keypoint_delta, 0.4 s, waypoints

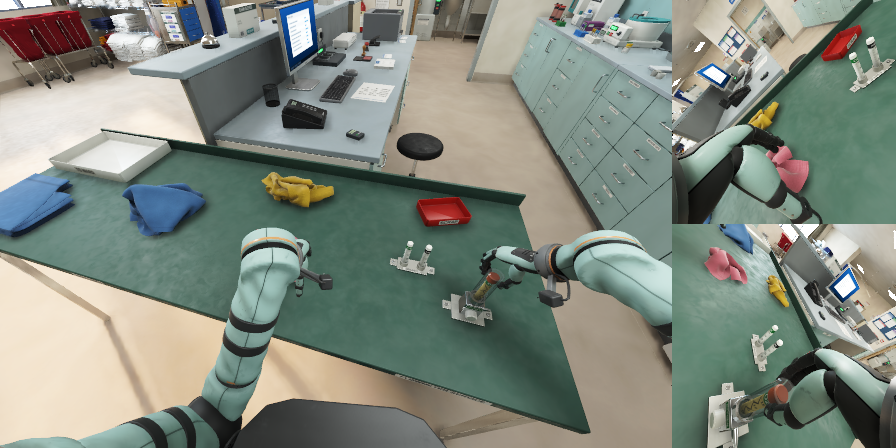R 343 478 292, 1 100 -1, -40 1 92, 26, tips 12 22 104, 18 61 105, 3 60 105. L -73 462 301, 0 100 0, -7 0 -100, 81, tips 13 10 103, 18 -89 104, 3 -89 105. Base. Camera 642, 0 72 69, 100 1 0

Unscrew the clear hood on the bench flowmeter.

R501500500510501535485500467t501517496i500487497m500493498 L500500500499501500499501500 B500500500
